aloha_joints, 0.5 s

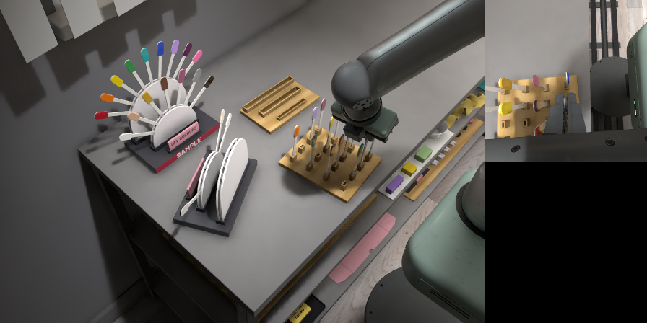R joints -54 1 -15 133 -25 65 138, 307 102 124, 4 -47 -88, -100 -9 0, 3. Torso joints 415. Camera 21 716 793, 48 -44 -76, -71 -70 -4
[-0.937, 0.021, -0.263, 2.321, -0.443, 1.128, 2.417, 0.03, 0.415]

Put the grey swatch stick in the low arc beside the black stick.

[-0.943, -0.095, -0.232, 2.095, -0.441, 1.348, 2.117, 0.00, 0.415]
